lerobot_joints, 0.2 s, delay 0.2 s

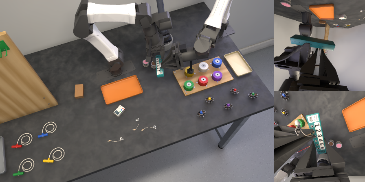R joints 70 -25 122 69 98 -89, 198 -120 946, 21 18 -96, -34 -91 -25, 29. L joints 50 7 118 -11 30 -29, 234 -119 963, -37 -91 -21, 91 -40 12, 12. Camera 802 -421 1863, -48 14 -87, 38 92 -6
{"right_j1.pos": 69.8, "right_j2.pos": -24.9, "right_j3.pos": 121.6, "right_j4.pos": 69.2, "right_j5.pos": 97.9, "right_j6.pos": -89.5, "right_grip.pos": 39, "left_j1.pos": 50.0, "left_j2.pos": 7.2, "left_j3.pos": 118.5, "left_j4.pos": -10.9, "left_j5.pos": 30.3, "left_j6.pos": -28.8, "left_grip.pos": 15}

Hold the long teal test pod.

{"right_j1.pos": 68.8, "right_j2.pos": -26.0, "right_j3.pos": 121.6, "right_j4.pos": 68.8, "right_j5.pos": 96.5, "right_j6.pos": -88.0, "right_grip.pos": 25, "left_j1.pos": 46.1, "left_j2.pos": 0.1, "left_j3.pos": 124.1, "left_j4.pos": -22.0, "left_j5.pos": 35.6, "left_j6.pos": -10.4, "left_grip.pos": 21}
